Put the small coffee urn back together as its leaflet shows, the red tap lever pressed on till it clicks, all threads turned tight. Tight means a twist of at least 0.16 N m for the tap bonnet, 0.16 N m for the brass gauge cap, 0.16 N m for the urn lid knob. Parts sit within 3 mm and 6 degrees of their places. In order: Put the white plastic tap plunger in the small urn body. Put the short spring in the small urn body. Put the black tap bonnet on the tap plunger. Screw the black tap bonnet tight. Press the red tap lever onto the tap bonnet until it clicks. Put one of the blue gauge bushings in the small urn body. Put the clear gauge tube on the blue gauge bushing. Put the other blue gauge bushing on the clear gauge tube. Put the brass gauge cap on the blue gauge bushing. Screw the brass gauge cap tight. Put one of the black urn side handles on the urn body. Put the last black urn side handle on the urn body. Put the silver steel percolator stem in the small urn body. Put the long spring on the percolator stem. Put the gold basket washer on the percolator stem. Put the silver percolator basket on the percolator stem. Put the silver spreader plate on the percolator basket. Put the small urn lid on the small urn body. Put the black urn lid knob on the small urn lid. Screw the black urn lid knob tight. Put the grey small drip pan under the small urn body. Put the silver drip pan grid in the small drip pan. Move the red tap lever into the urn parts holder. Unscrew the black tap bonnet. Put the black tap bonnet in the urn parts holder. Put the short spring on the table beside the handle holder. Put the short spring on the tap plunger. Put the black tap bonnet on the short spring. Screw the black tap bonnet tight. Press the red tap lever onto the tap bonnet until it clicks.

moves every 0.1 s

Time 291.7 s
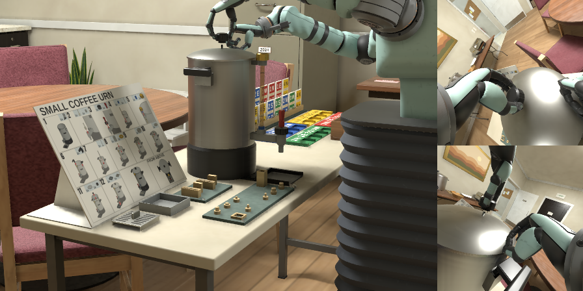C514 R510551748455579459413451503000t515534589i516542590m506537555e616553784 L503538729500600500596500528030t513482604i520440605m506440605e524495660

Rm500500498 L501506498
Rt502510495i502489494 L500506498
Rm500501498 L500505498
Lt501489498
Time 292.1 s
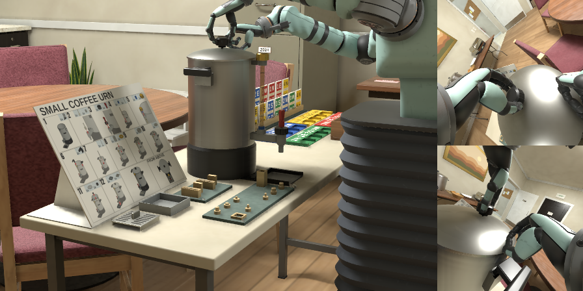C514 R510551748454579459413451503000t515534589i516542591m506538553e616553784 L503541729500600500596500528030t513482604i520440606m506440605e523496660

Rt502508496i502492495m500501498
Rt501503499i501496498m500500498 Lt501488497i499508498m500506498
Rt501500500i500499499m500500499 Lt501487497m500507498
R500501498t500499500i500500499m500499502 L501499498500512500500t501484496i499509498m499508497
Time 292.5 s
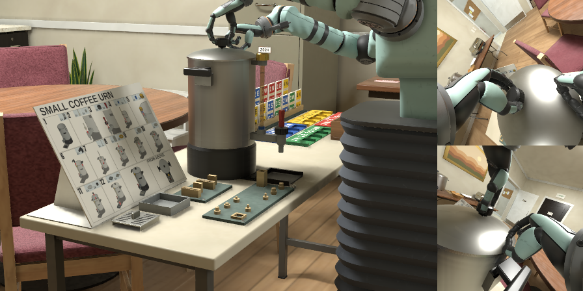C514 R510551749455579459413451503000t515534589i517542591m506538552e616553784 L503541729500600500597500525029t513482604i520440605m506440605e523496660

Rm500499504 L501499498500534499500
L501499498500549499500e476537463
Rt500503499i501495498m500500503 L500499497501554500500
Rt501508497i502492495m500500501 L500499497501555500500
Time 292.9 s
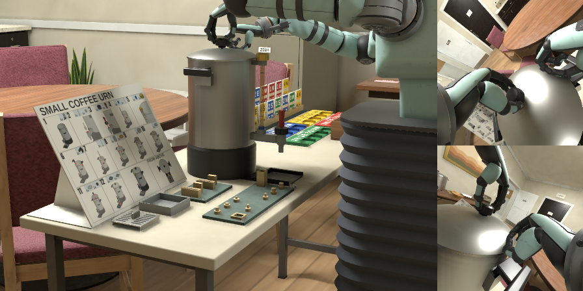C514 R510551748455579459413451503000t514534588i516543591m506537556e617553784 L503541729500600500589500454029t514481604i520440605m505440605e515509647

Rt501509496i502491494m500500499 L501499498500555500500
Rt501505498i501495497m500500498 L501499498500555500500
R500501498t501499500i501499500m500500498 L500499498501555499500
Rt500499500i501500500m500501498 L500499498501554499500
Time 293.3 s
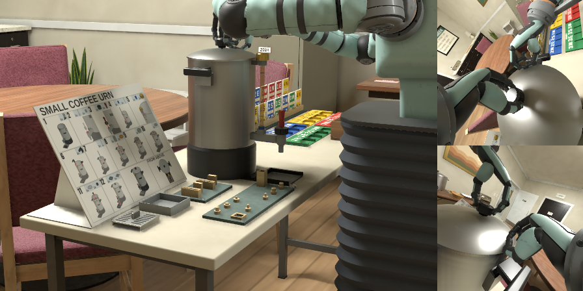C514 R510551748454579459413451503000t515534588i517543591m506537554e617553784 L503541729500600499525499403029t514481604i520440605m505440605e512520637

Rm500500501 L500499498501554500500
Rt500499501m500500502 L500498499500555500500
R500501498t501503499i501495497m500499503 L500498499500555499500
Rt501508497i501491495m500500501 L501499499500550499500
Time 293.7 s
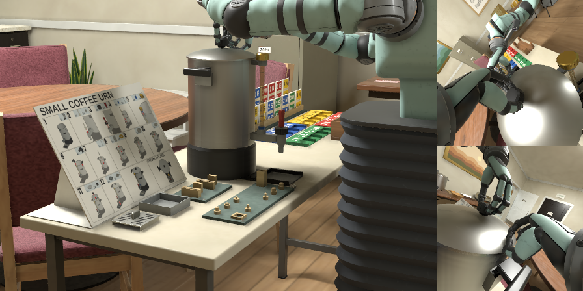C514 R510551748455579459413451503000t515534588i519542590m506537556e617553784 L502541729500600500445500416029t514481604i520440605m505440605e515521646

Rt502509496i501490494m500500499 L501498499500543500500
Rm500500498 L501498499500538500500
Rt502509496m500500498 L501498499500528500500t499492499i499505499m501504499
Rt502510496m500501498 Lt499500500i499500500m499500500
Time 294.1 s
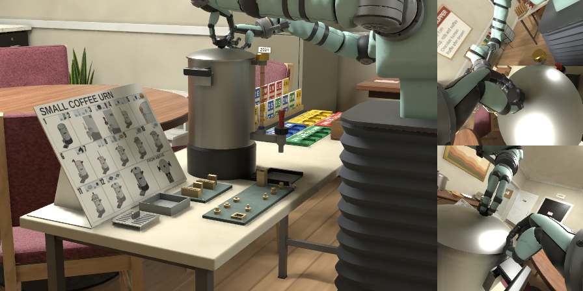C514 R510551748454579459413451503000t514534588i516542590m506537554e617553784 L502541729501600501412501452030t514482604i520440605m505440605e524510664

Lt499501500i500499500m500499500
Ri502490494 Lt500501500i500498500m500498500
L501498498499490501500t500501500i500497500m500497500
Rt502508496i502492495m500500499 L501498498499475500500t500502500i500497500m500497500
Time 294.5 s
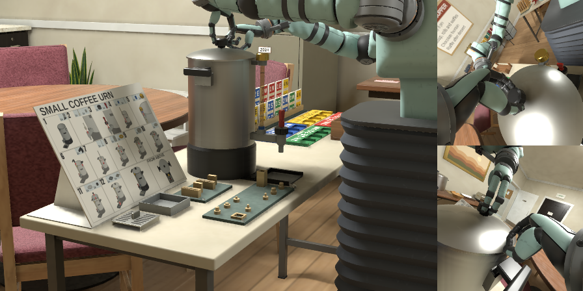C514 R510551748454579459413451503000t514535589i516542591m506538553e617553784 L503541729499600499418499442035t514485605i520437606m505438605e523511662

Rt501503499i501496498m500500498 L501499497501466500500t500502499i500496500m500497500
Rt501499500i501499499m500500499 L500499497501459500500t500502499
Ri501499500m500499502 L500499497501452499500t500501500
Ri500499500m500499504 L500499498501447499500t499501500m500499500e489511466
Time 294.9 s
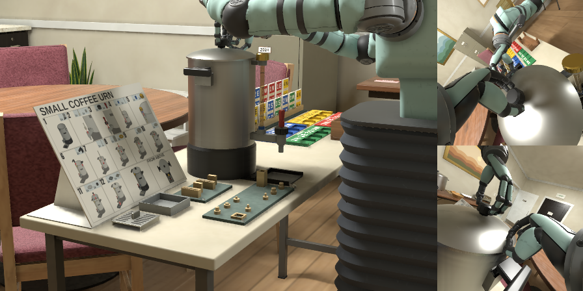C514 R510551748454579459413451503000t514534588i517543591m506537553e617553784 L503541729500600499472499404040t514487604i520434606m505435605e514521644

Rt501502500i500497499m500499504 L501499498501446500500
Rt502506498i501493496 L501498499501447500500m501499500
Rt502509496i502490494m500501500 L501498499501447500500
Rm500501498 L500498499501446500500e501480508
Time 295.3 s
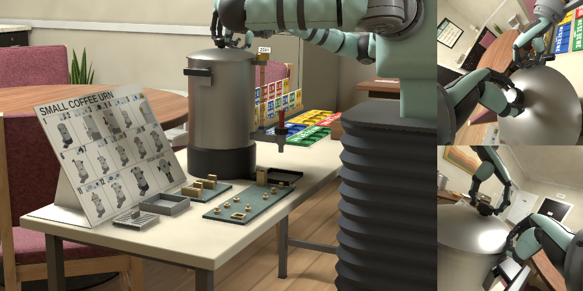C514 R510551748454579459413451503000t514534589i516542590m506537555e617553784 L503541729500600499552499414041t513487604i520434606m505435605e511517637

Rt502510495 L500499499501446500500
Ri502490494m500500498 L501498499500446500500
L501498499500446500500t500499500i500501500
L500498499500446500500t500495500i500505500m500505500
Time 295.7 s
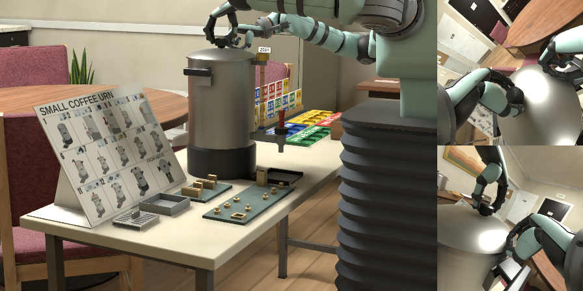C514 R510551748454579459413451503000t514534589i516542591m506538553e617553784 L503541729501600500598499480040t513487604i520435606m506435605e515505647

L500498499499446500500
L500498498499460501500i500505500
Rt502505498i501494497m500501498 L501498498500481501500t500496500i500501500m500499500
Rt501500501i500499500 L501499498500509500500
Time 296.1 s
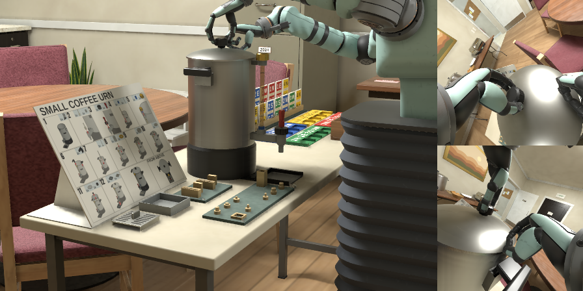C514 R510551749454579459413451503000t514534589i516542591m506538552e616553783 L503541729499600500597501524033t513482604i520438606m506437605e523496660

Rm500500501 L501500497499536499500
Rt501500500m500499503 L500499497500550499500t499500500i500503500m500501500
Rt501504498i501495497m500499504 L500499498501554499500t500495499i499507499m500505499
Rt502509496i502491494 L500499498500555500500t500488497i499509498m500508498
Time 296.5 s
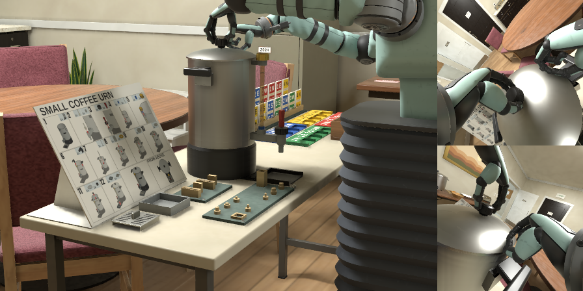C514 R510551749455579459413451503000t514534589i516542591m506537555e617553784 L503541729500600499588499452031t513481604i520439606m506437605e514507646

Rt502510495i502490493m499500500 L500499498500555500500t501485497i499510498m500509498
Rm500500498 L501499498501555499500i499509498
Ri502490494 L500499498501555499500t501485496
R499502498 L500499499500555499500e503522503
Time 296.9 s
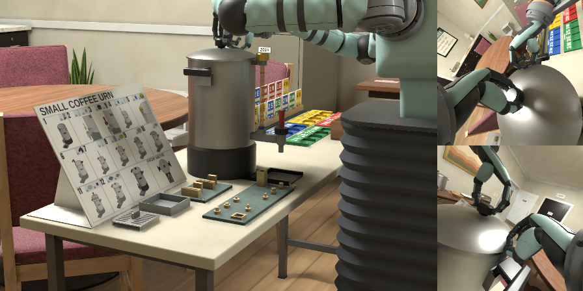C514 R510551748454579459413451503000t514534589i516542590m506537553e617553784 L503541729500600499523499403029t513480604i520440605m506438605e512518636

Rm500501499 L500499499500554499500t501485496
L500499499501555499500
Ri502490494 L500499499501555500500
Rt503510495 L501499500500549500500
